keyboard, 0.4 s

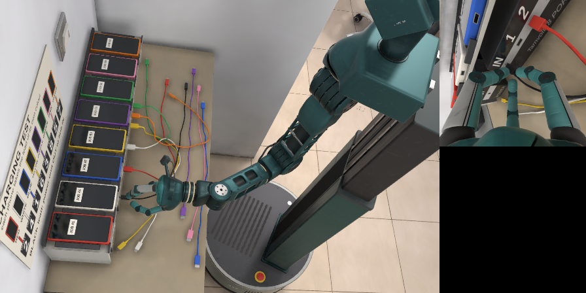R -54 1164 446, -84 53 2, 53 84 -1, 16, tips 0 -16 153, 14 8 152, -14 8 153. Base. Camera 1228, 15 87 47, 99 -17 0

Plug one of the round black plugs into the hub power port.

> a1 f3 w1 x11 thumb 0 6 -1 index -4 -3 1 middle 5 -3 0
